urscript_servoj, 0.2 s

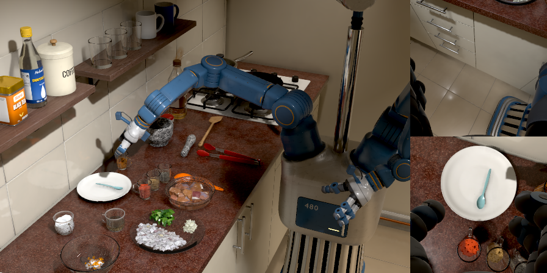R joints 104 57 91 97 67 -73 -14, 329 -697 201, 15 -58 -80, -97 -25 0, 65, tips 0 -44 114, 15 43 115, -16 43 115. L joints -5 20 -17 142 94 41 -71, 389 66 211, 40 -75 -53, -87 -49 4, 115, tips 0 72 116, 15 -71 117, -15 -71 117. Torso joints 266. Camera 1872 283 1191, -81 -35 -47, -40 92 1
servoj([1.8218, 0.9936, 1.5940, 1.6859, 1.1756, -1.2800, -0.2439]) # right
rq_move(110) # right
set_thumb([0.000, -0.044, 0.114]) # right
set_index([0.015, 0.043, 0.115]) # right
set_middle([-0.016, 0.043, 0.115]) # right
servoj([-0.0875, 0.3418, -0.2883, 2.4768, 1.6482, 0.7189, -1.2329]) # left
rq_move(0) # left
set_thumb([0.000, 0.072, 0.116]) # left
set_index([0.015, -0.071, 0.117]) # left
set_middle([-0.015, -0.071, 0.117]) # left
set_torso([0.266])

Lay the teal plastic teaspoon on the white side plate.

servoj([1.8351, 0.9686, 1.6104, 1.7188, 1.1813, -1.2875, -0.2368]) # right
set_thumb([0.000, -0.045, 0.114]) # right
